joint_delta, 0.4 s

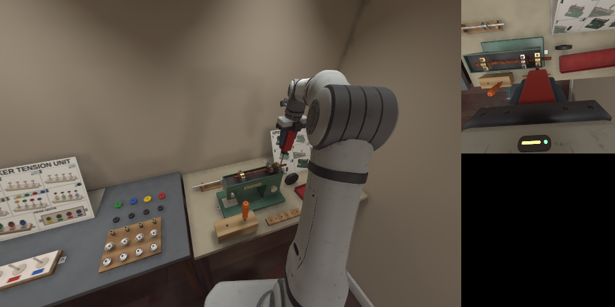R joints 13 21 84 0 74 -29, 594 -122 365, 1 0 -100, 28 -96 0, 42. Torso joints 483. Base. Camera 8 147 767, 79 -3 -61, -4 -100 0

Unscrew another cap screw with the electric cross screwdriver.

R500504502500497500488 B500500500
